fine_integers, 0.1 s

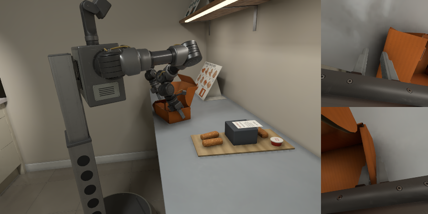R 493 -100 32, 47 -4 -88, -8 -100 0, 8. L 511 209 59, 18 -35 -92, -7 -94 34, 27. Base. Camera -137 -1092 490, 42 85 -31, 89 -46 -8
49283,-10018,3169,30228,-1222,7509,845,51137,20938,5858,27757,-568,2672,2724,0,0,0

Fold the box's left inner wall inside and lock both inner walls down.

49657,-10349,1751,30024,-1249,7803,41,51289,20564,5595,27731,-567,2577,2813,-2,0,2
